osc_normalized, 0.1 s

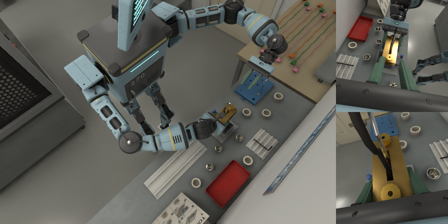R 525 131 133, 0 79 -62, 100 -1 -1, 58. L 525 277 284, 1 -80 -61, -100 0 -1, 30. Base. Camera 726 -322 1086, -40 27 -88, 68 72 -9

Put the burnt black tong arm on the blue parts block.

[0.000, 0.000, 0.014, 0.000, 0.000, 0.000, 0.13, 0.000, 0.000, 0.000, 0.000, 0.000, 0.000, 0.46, 0.000, 0.000, 0.000]
